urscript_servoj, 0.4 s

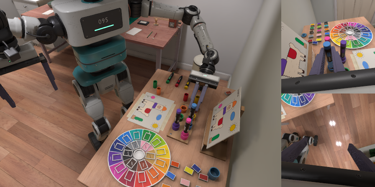R joints -2 114 22 115 -60 96 -149, 336 -381 337, 0 0 -100, 0 -100 0, 128. L joints 80 51 -99 78 -32 35 -75, 618 156 155, 39 -76 -52, -89 -45 0, 19. Torso joints 375. Base. Camera 912 -332 759, -59 41 -70, 59 81 -2
servoj([-0.0333, 1.9945, 0.3788, 1.9991, -1.0429, 1.6785, -2.5940]) # right
rq_move(0) # right
servoj([1.3964, 0.8900, -1.7268, 1.3613, -0.5671, 0.6034, -1.3141]) # left
rq_move(216) # left
set_torso([0.375])
set_base([0.000, 0.000, 0.0000])

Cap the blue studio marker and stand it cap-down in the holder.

servoj([1.3449, 0.8770, -1.7049, 1.3360, -0.5561, 0.5973, -1.3580]) # left
rq_move(254) # left
